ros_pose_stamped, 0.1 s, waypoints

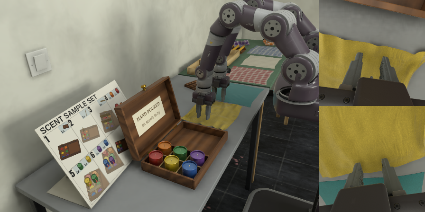R 440 -90 37, -1 1 -100, 100 1 -1, 37. L 437 123 37, 1 0 -100, 100 1 1, 34. Base. Camera 10 1146 650, 49 -75 -45, -85 -52 -6
right_pose: {position: {x: 0.4396, y: -0.0900, z: 0.0372}, orientation: {x: -0.702, y: -0.712, z: -0.001, w: 0.008}}
right_gripper: {position: 0.0370}
left_pose: {position: {x: 0.4370, y: 0.1234, z: 0.0372}, orientation: {x: 0.703, y: 0.711, z: 0.001, w: 0.004}}
left_gripper: {position: 0.0345}
base: {forward: 0.0000, left: 0.0000, turn_left: 0.000}

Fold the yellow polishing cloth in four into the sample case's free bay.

right_pose: {position: {x: 0.4482, y: -0.0952, z: 0.0192}, orientation: {x: -0.702, y: -0.712, z: -0.004, w: 0.007}}
left_pose: {position: {x: 0.4449, y: 0.1204, z: 0.0203}, orientation: {x: 0.704, y: 0.710, z: 0.002, w: 0.001}}
base: {forward: 0.0001, left: 0.0005, turn_left: 0.000}
